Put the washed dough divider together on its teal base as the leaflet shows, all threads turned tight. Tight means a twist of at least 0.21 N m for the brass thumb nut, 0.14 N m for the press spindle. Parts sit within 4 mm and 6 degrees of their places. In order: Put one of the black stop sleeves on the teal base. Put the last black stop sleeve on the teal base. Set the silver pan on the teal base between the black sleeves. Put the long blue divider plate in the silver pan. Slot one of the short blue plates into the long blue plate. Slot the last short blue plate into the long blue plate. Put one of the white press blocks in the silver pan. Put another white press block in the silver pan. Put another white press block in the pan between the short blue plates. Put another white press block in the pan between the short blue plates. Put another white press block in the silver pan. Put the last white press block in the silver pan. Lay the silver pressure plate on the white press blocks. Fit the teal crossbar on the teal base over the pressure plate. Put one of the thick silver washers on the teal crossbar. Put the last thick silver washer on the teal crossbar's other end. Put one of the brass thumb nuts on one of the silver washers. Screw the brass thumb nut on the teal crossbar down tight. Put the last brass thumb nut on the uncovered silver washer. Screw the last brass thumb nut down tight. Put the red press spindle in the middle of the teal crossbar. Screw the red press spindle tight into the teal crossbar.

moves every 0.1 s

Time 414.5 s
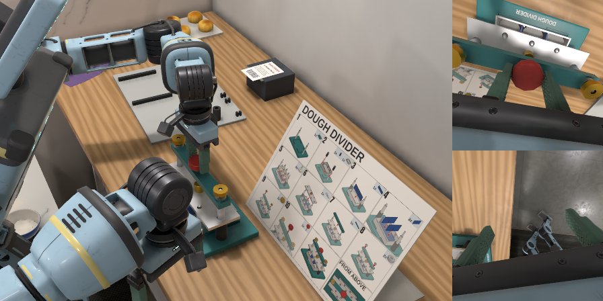C538 R476687395501600500435500424110e415653352 L481705497500600501457499590045e459665569

L499501501500552500500
L499501501500552500500
L500501501500551501500e500501500
L500501501500551501500
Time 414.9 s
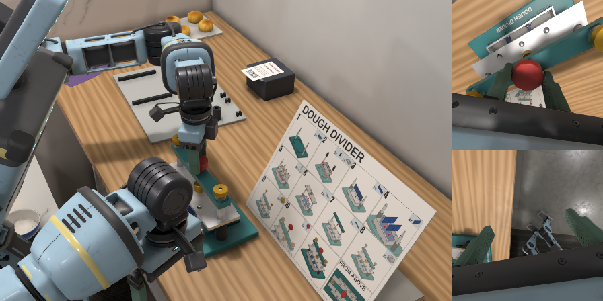C538 R476687395501600500435500424110e415653352 L481706497500600501533499594045e459665569

L500501501500551500500
L500501501500551500500
L500501501500540500500
L500501501500520500500
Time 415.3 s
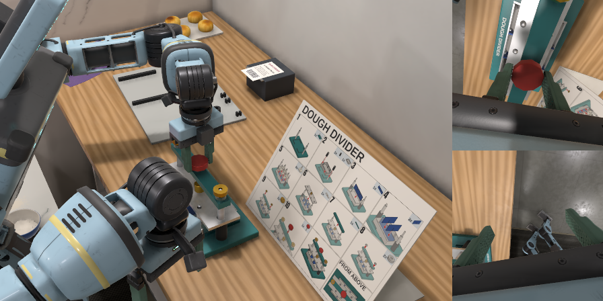C538 R476687395501600500435500424110e415653352 L481706497500600501586500551045e459667569

hold
hold
L500500501500500500510
L500500501500500500507
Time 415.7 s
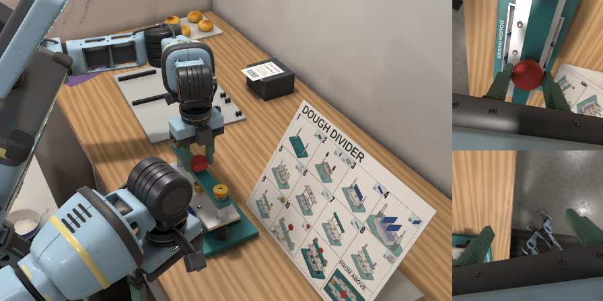C538 R476687395501600500435500424110e415653352 L481706497500600500588500547051e459667569

hold
hold
L500500499500496500500e500496500
L500500499500479500500e500494499
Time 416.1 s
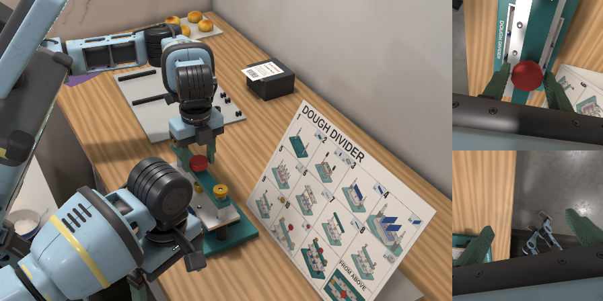C538 R476687395501600500435500424110e415654352 L481706497500600500587500549052e459666570

L500500500500460500500
L500500500500450500500
L500500500500448500500
L500499499500448500500e500496499
